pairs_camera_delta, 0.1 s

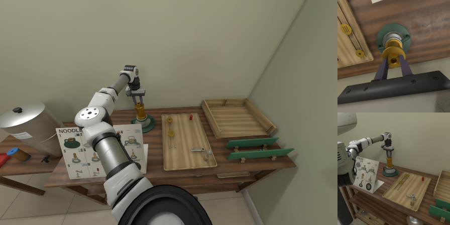R -209 -66 782, 0 72 69, -100 4 -4, 31. Base. Camera 704, 0 -73 -69

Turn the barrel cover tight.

position x=+0 y=+1 z=+0 rotation rx=+0.1 ry=+0.9 rz=+0.8 grip=-5 | base forward=+0 left=+0 turn_left=+0.0
